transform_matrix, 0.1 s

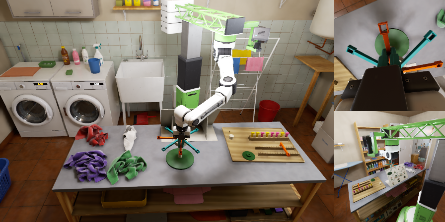R 680 -517 206, 0 0 -100, -51 -86 0, 9. Base. Camera 1477 -1005 1074, -74 37 -56, 44 90 0
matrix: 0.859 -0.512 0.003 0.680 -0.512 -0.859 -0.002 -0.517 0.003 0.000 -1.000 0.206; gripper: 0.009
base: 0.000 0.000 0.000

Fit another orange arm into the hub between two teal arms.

matrix: 0.859 -0.512 0.002 0.680 -0.512 -0.859 -0.001 -0.517 0.002 0.000 -1.000 0.200; gripper: 0.000
